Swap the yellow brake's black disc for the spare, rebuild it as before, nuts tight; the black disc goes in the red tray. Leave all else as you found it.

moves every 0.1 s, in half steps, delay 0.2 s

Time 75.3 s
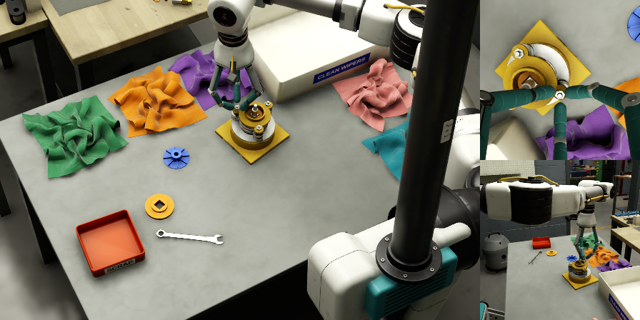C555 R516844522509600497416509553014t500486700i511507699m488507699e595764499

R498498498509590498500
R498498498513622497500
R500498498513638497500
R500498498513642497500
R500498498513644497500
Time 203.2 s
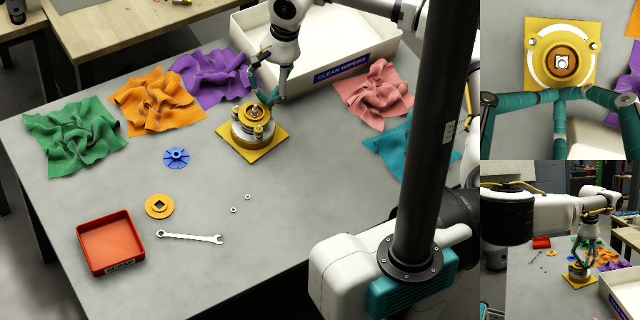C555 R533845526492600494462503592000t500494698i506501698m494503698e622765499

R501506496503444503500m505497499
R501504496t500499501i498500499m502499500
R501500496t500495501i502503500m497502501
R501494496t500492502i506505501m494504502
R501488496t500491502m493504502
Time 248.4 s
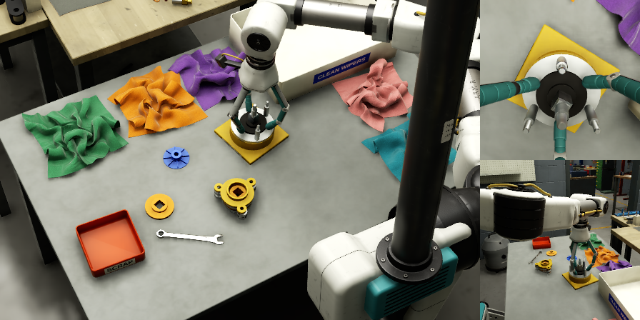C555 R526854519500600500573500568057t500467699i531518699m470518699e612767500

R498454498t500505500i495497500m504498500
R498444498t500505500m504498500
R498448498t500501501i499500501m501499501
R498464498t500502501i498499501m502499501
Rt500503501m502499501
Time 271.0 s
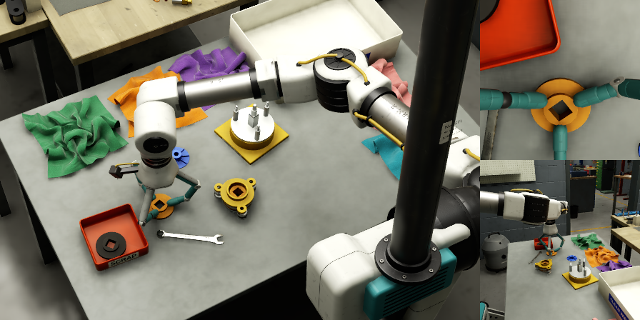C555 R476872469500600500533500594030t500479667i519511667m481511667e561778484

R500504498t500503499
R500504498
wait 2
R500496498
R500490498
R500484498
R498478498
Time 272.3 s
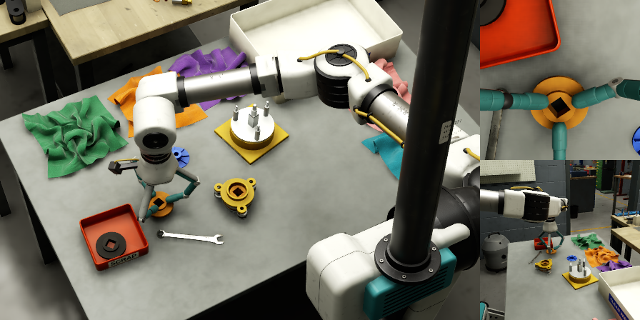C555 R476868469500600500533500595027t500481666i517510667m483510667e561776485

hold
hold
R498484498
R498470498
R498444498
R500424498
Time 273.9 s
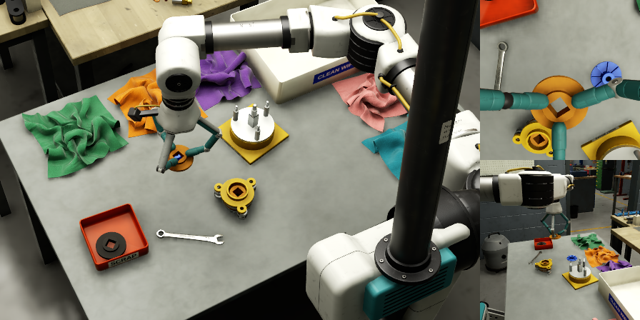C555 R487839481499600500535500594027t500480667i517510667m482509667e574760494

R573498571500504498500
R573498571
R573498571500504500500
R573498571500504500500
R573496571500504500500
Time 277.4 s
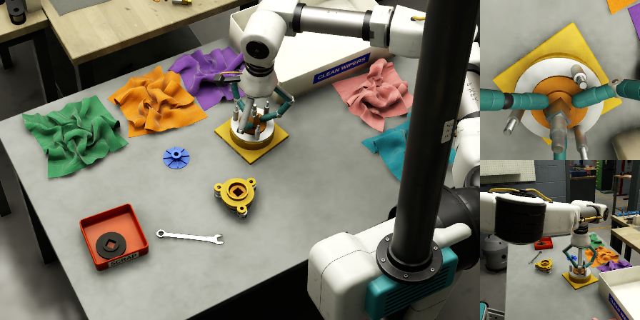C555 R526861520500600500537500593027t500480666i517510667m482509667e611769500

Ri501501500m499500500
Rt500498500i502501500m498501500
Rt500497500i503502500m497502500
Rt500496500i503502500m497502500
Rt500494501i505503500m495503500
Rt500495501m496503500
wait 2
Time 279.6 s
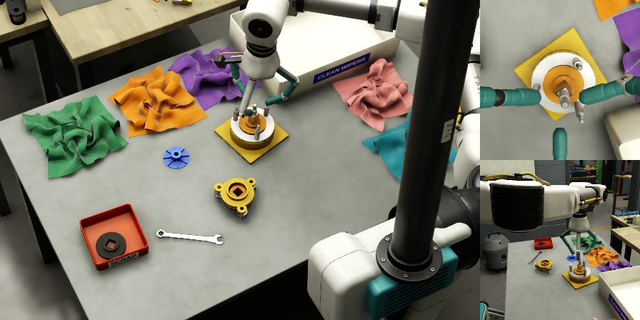C555 R525843517500600500537500593043t500472667i524514667m475514668e613762500

R475494378500526500500
R475498372498528500500
R475500370498530500500
R476502374498530500500
R479510389500530500500
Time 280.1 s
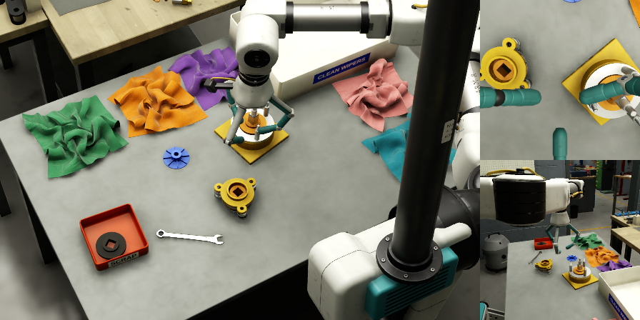C555 R520841494500600500550500587043t500472667i524514667m475514668e610759501

R485522411500530500500
R490536441500530500500
R495542468498530500500
R497532485498522500500
hold
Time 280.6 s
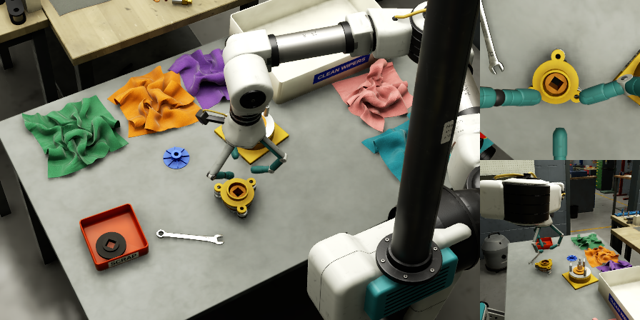C555 R517845475500600501568500574043t500472667i524514667m475514668e602762500

hold
hold
hold
Rt500497504i502501504m498501504
Rt500482518i514508518m486508518
Rt500458529i535520529m465520529
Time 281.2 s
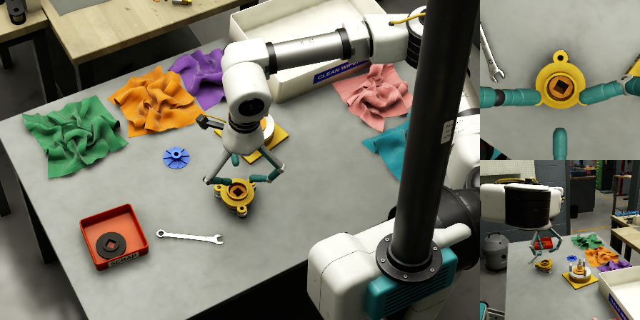C555 R517849474500600500573500568044t500472667i524514667m475514668e601765500

Rt500445524i543524525m458524525
Rt500458511i534520512m466520512
Ri522513502m478513502
Rt500493500
hold
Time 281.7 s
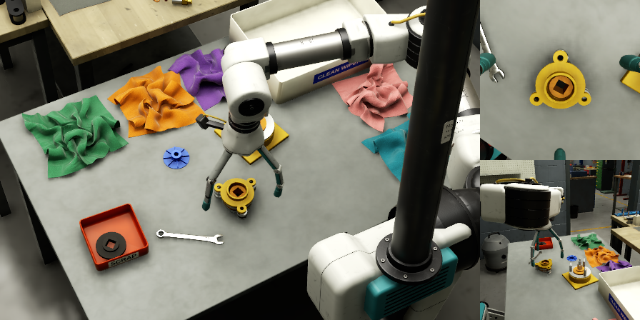C555 R517849474500600500573500569166t500408700i576544700m424544701e601765500

hold
Rt500506500i495497500m505497500
Rt500512500i490494500m510494500
Rt500511500i490494500m509495500
Rt500511500i490494500m509495500
Rt500511500i490494500m509495500
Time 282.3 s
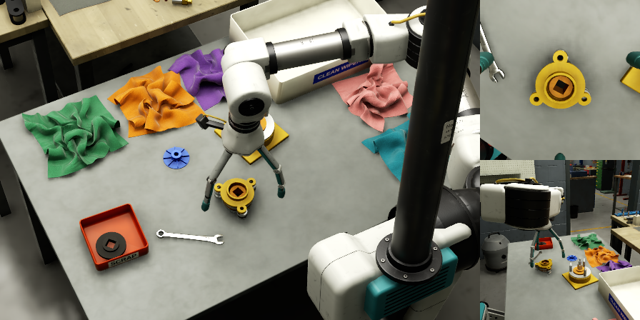C555 R517849474500600500573500569165t500411700i577544700m423544700e601765500

Rt500510500i490494500m509495500
Rt500510500i490494500m509495500
Rt500510500i490494500m509495500
Rt500510500i490494500m509495500
Rt500510500i490494500m509495500
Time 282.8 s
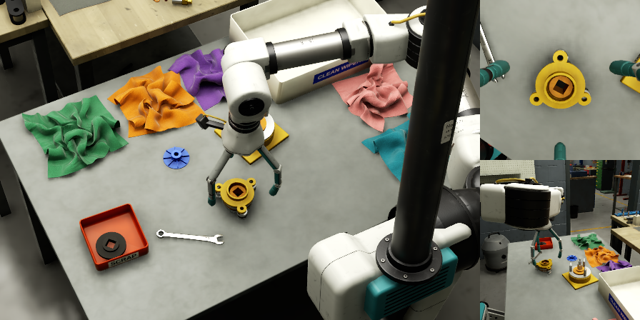C555 R517849474500600500573500569129t500429700i560535700m438536700e601765500

Rt500511500i490494500m509495500
Rt500511500i491495500m509495500
Rt500504500i496498500m509494500
Rt500504500i497499500m504498500
Rt500504500m504498500
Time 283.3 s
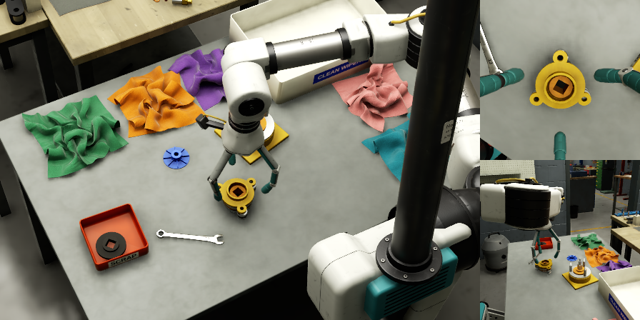C555 R517849474500600500573500569092t500448700i544525700m453528700e601765500

Rt500508499i490494499m508495499
Rt500501500i499499500m502499500
Rt500499500i502501500m499501500
Rm497502500
hold
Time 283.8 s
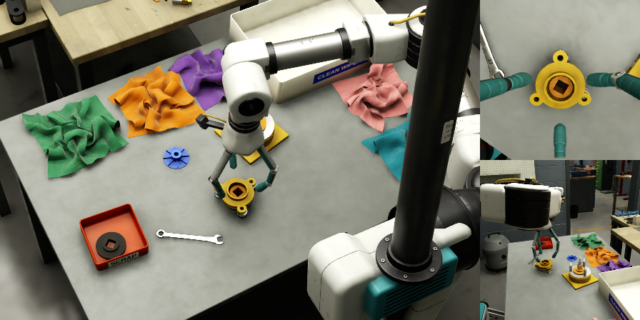C555 R517849474500600500573500569074t500455699i536521699m462522700e601765500

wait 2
R498518498
R497538497
R497556495
R497562495
R498560498
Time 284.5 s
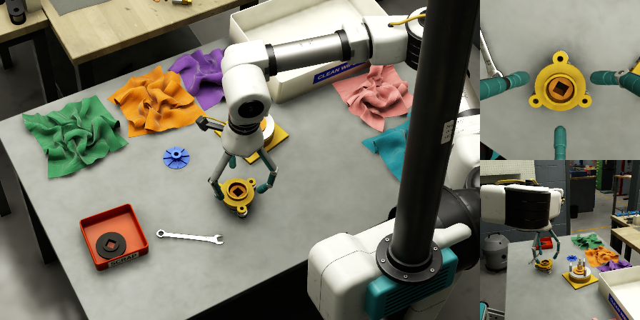C555 R517851474500600500573500569081t500453700i541523699m459524700e601766500

R498552498e497522495
R500540498502498500500
R500528498
hold
R498506498500500500500
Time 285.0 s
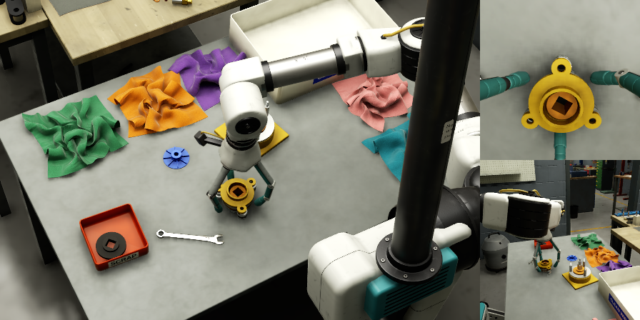C555 R516863474500600500573500569081t500453700i541523699m459524700e600772499

hold
Rt500503500i498499500m502498500
Rt500505500i496497500m504497500
R500498498t500505500
Rt500505500i496498500m504498500
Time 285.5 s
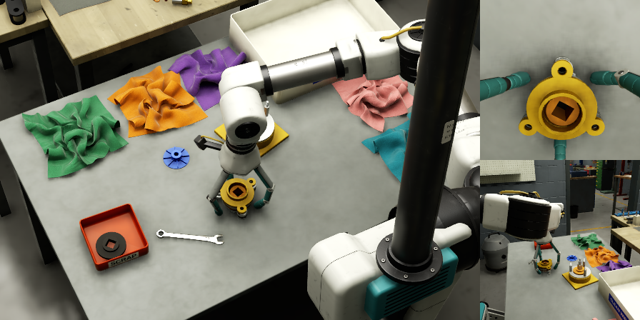C555 R516865474500600500572500569079t500455700i540523699m460523700e599773498

Rt500505500i496498500m504498500
Rt500505500i496498500m504498500
Rt500505500i496498500m504497500
Rt500506500i496498500m504497500
Rt500506500i496498500m504497500
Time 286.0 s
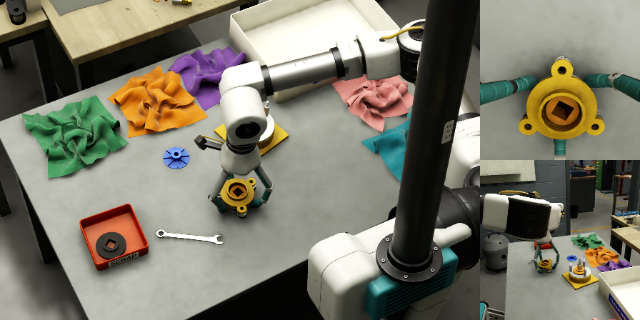C555 R517865474500600500572500569064t500463700i534519699m466520700e600773498

Rt500501500i496498500m501500500
Rt500511497i487493497m513492497
Rt500522494i474485492m528484492
Rt500531490i463479486m539478486
Rt500529491
Rm539477486
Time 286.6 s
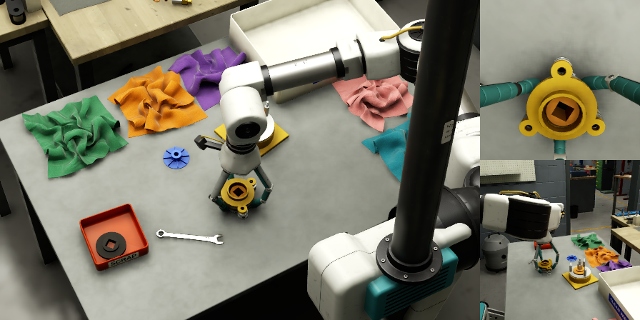C555 R517865474500600500572500569055t500469699i530517699m468519699e600773498

Rt500527492m537478487
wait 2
R500490498
R500480498i463481487
R498462498i463482487m539477486
R498440498
R498416498t500526492m538477486
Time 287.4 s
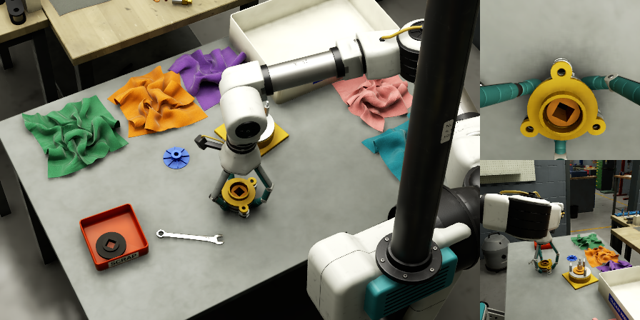C555 R517864474500600500572500569055t500470698i529517699m468519699e600772498

R498394498
R500384502
R500384508
R506400522
R508418539500502500500
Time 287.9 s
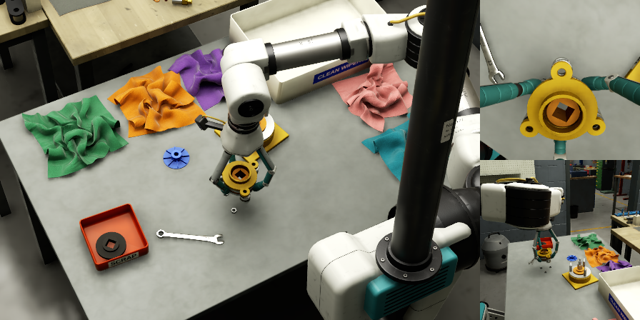C555 R517847474500600500572500569055t500470698i529517699m468519699e601765500

R511444562
R516466579i463482487
R518482594
R519490600
R519492602
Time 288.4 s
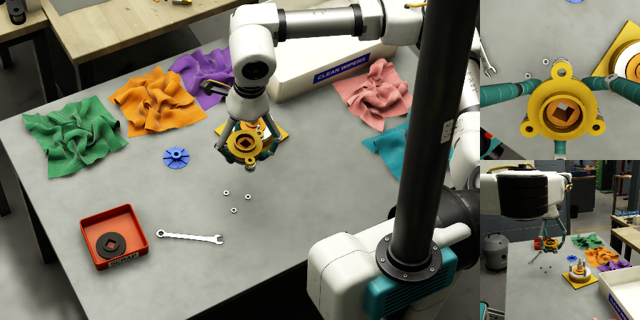C555 R519835486499600500573501568055t500470698i529517699m467519699e606758500

R519494602
R521494603
R521498601502502498500
R518506586i462483487m539478486e504502501
R512514566e500506500
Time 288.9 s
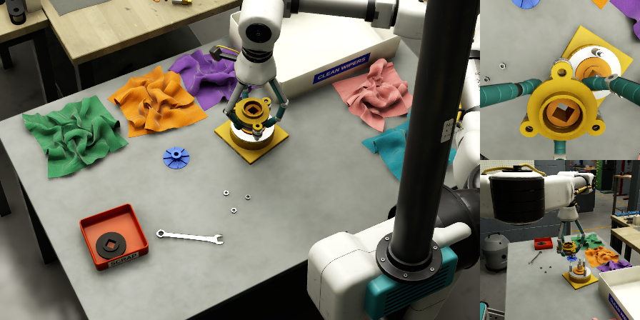C555 R523835507499600499573501568055t500470698i529518699m467519699e612758500

R508510541e500506500
Re500504500
hold
hold
hold
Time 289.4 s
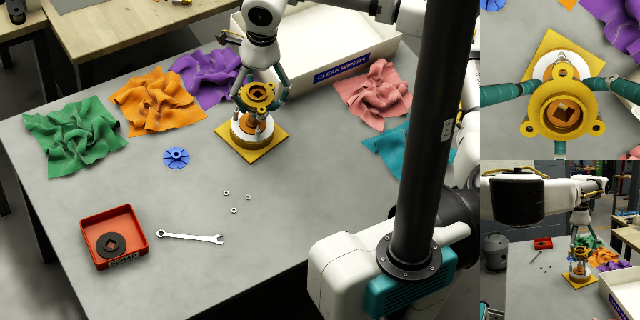C555 R525838519500600500574500568055t500471698i528518699m467519699e612759500

Rt499525493m539478486
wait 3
R499490496
R499490496500500500500
hold
hold
Rt499524493i462482486m540479485
R498496498
R497508497
R495522497
R495532497
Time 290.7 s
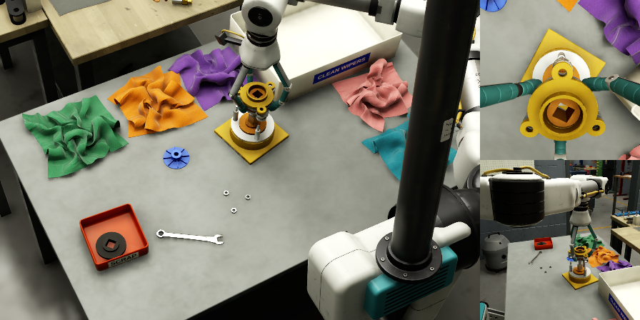C555 R525838519500600500574500568055t500471698i528518699m467519699e612759501

R497534497500502500500
R499530496
R498524498
R498522498
R498522498
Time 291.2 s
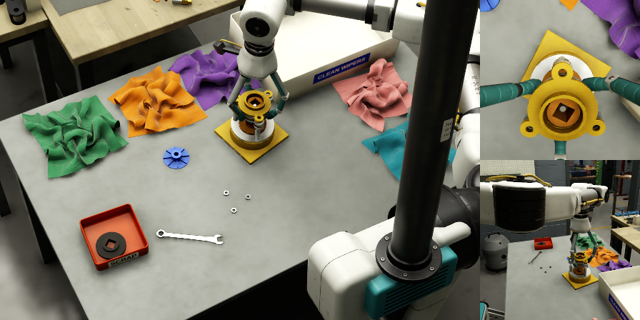C555 R524846519500600500574500567055t500471698i528518699m467519699e611762500

R499520496t499524494i463483487
R501520496
R500520498
R500520498
R498512498
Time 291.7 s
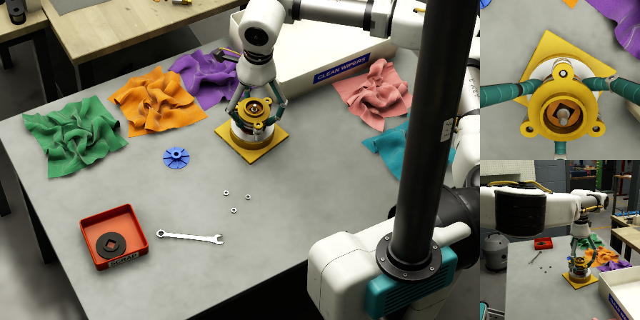C555 R524852519500600500574500567055t500471698i529518699m467519699e611765500

hold
hold
Rt499523494m540479486
hold
hold
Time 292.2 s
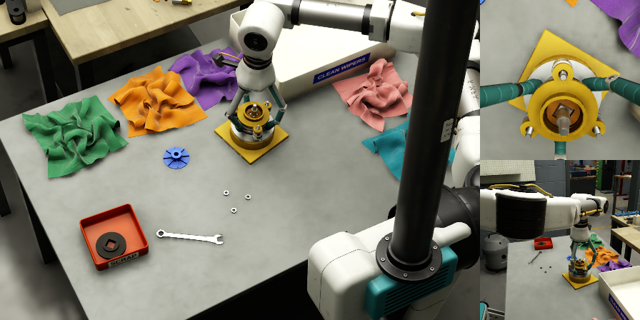C555 R524855519500600500574500567055t500471698i528518699m467519699e610767500

R500498498t499512498i481491495m521489495
Rt500501500i500500501m500500501
R500496498t500499500i501500500m499500500
Rt500499500i501501500m499501500
Rt500498499i501501499m499501499
Rt500498500i502501500m499501500
Rt500489500i507503500m494503500
Rt500487501i509504500m492504500
Ri507503500m495502500
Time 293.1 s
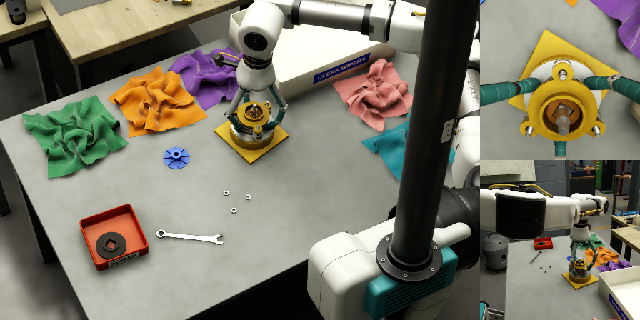C555 R524854519500600500574500567062t500467698i531520699m464521700e610767500

Rt500496500m499500500
Ri501500500m502499500
Rt500499500
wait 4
R498480498
R498462498
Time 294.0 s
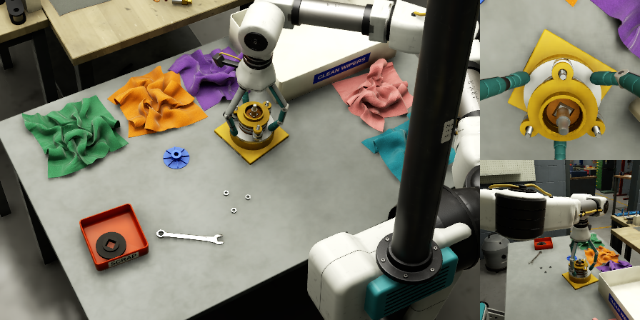C555 R524855519500600500574500567081t500453699i540524699m459524700e610767500

R498434498
R499416496
R501408496e503454503
R498410498
R500436498
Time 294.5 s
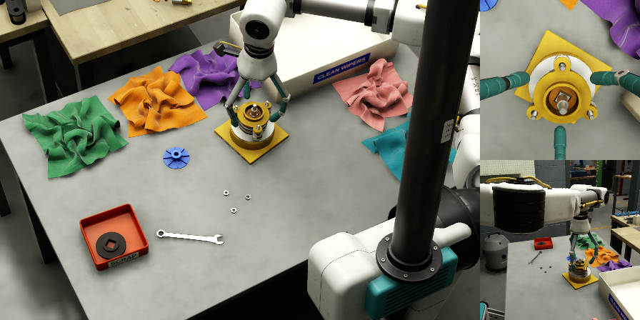C555 R524844519499600500574500567081t500453699i540524699m459524700e611763500

hold
hold
hold
hold
Rt500497501i503501501m498501501
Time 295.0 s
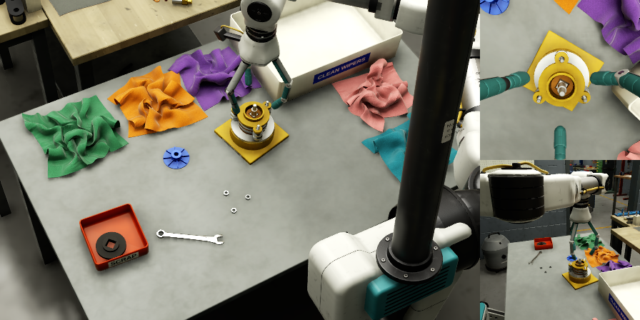C555 R524835519500600500574500567081t500453699i540524699m459524700e612757501

Rt500485503i513507503m488507503
Rt500470503i528516503m473516503
Rt500465500i535520499m465520499
Rt500469497i527516497m472516497
Ri514508497m485508497
hold
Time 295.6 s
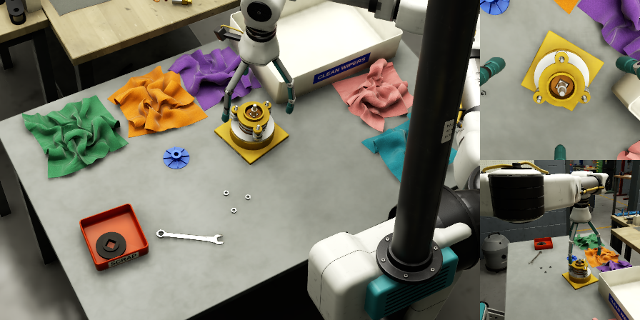C555 R524835519500600500574500567158t500416702i575543702m425543702e612757501

hold
hold
R496498481t500505500i496497500m505497500
R494498464t500511500i491495500m510495500
R490496451t500511500i490495500m509495500
R491496449t500511499i491495499m509495499
